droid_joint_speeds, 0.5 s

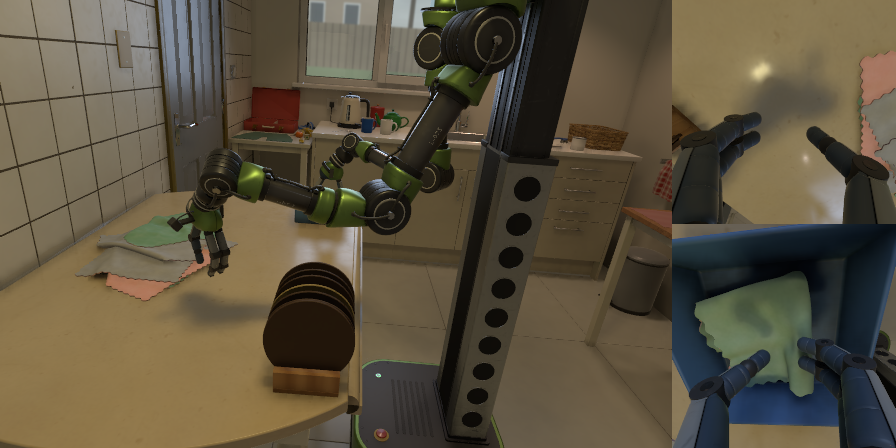R joints 39 -12 115 30 -70 136, 397 -406 844, 6 0 -100, -100 -5 -6, 29, tips 0 -24 145, 12 23 147, -12 23 147. L joints 14 19 89 32 -83 129, 618 299 903, 0 0 -100, 77 -64 0, 50, tips 0 34 145, 12 -33 147, -12 -33 147. Torso joints 656. Base. Camera 305 1119 1342, 3 -93 -36, -100 -6 6

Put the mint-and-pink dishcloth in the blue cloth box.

[-0.16, 0.12, 0.15, -0.13, -0.26, 0.21, 0.76, 0.000, 0.000, 0.000, 0.000, 0.000, 0.000, 0.000, 0.000, 0.000, 0.00, 0.00, 0.00, 0.00, 0.00, 0.00, 0.60, 0.000, 0.000, 0.000, 0.000, 0.000, 0.000, 0.000, 0.000, 0.000, 0.000, 0.000, 0.000, 0.000]
